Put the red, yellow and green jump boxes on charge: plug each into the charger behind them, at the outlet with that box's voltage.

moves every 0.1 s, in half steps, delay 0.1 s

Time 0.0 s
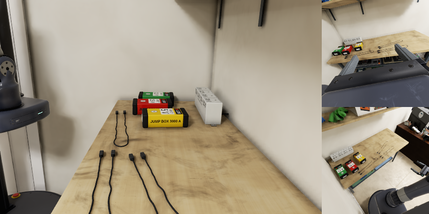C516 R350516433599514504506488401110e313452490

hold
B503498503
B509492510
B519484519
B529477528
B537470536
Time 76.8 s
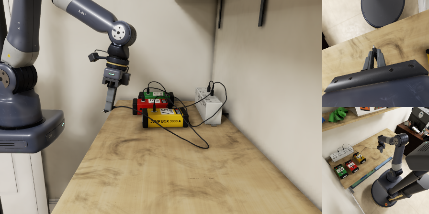C516 R458555447485599492500508600012e398451466

R574454595501474467500
R580474605502474473500
R580488609505474479500
R579494611507476481500
R579496611507478481500
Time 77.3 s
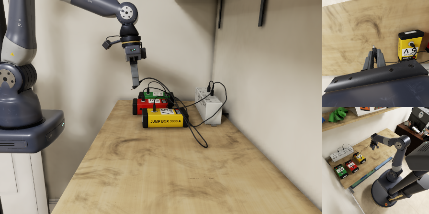C516 R478543474515599492480511597012e393450474

R579496611507480481500
R581498610509482480500
R581496612509482478500
R579496611511484478500
R579496611511486480500
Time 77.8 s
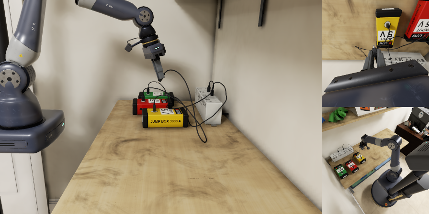C516 R498541504533594503464510593012e404454482

R581496610513486480500
R579494611513488480500
R576494609513490478500
R576494609515490477500
R579494611517490477500
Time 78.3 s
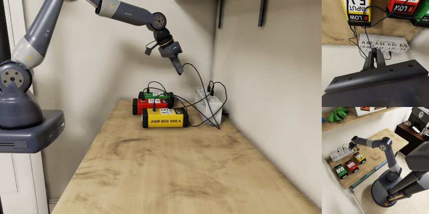C516 R519539535549586517455507589012e417463493

R581494610517492477500
R579496611517494477500
R579502611519494477500
R576512607519494477500
R571526598519494477500
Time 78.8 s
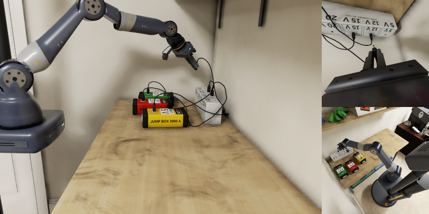C516 R540537566563571533450504587012e431479506

R560540585517494481500
R544550560512496486500
R528552536507498491500
R517542519505500495500
R508530509
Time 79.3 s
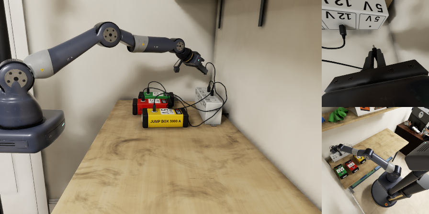C516 R554547587570556544447501585012e441503516

R502524502
R498526498
R497522496
R497516496
R499512496
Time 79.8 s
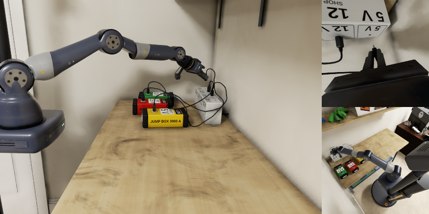C516 R555555588571555544447500585012e443508518

R500508498
R498504498
R498502498
R498500498
hold
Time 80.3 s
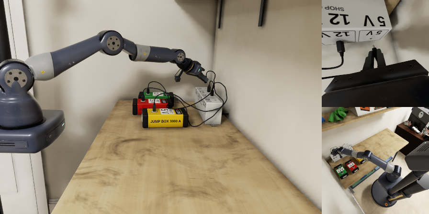C516 R555557588571555544447500585012e443509518

hold
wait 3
R497496494
hold
hold
hold
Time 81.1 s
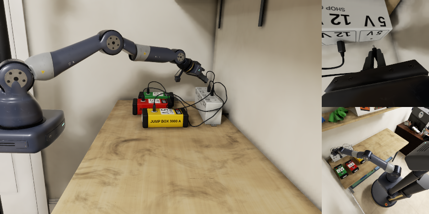C516 R555557588571555544447500585012e443509518

hold
R500506498
R500514498
R500518498
R500514498
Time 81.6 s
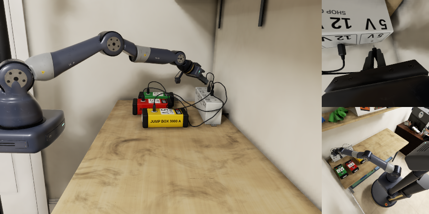C516 R555560588571555544447500585012e444510518

R500512498
R498510498
R498514498
R498518498
R498524500
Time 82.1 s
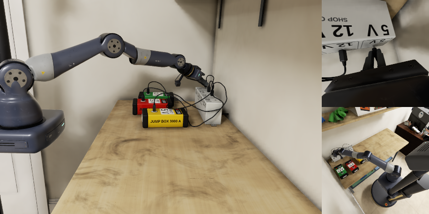C516 R556563588571555544448500585012e444512518

R498530500
R498532500
R498536500
hold
hold
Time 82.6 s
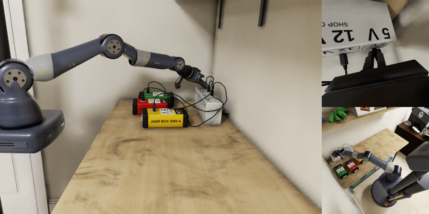C516 R556565588572553544448500585012e444513518

R496510499
R496496499
R496492499
hold
hold
R496494499500500500517
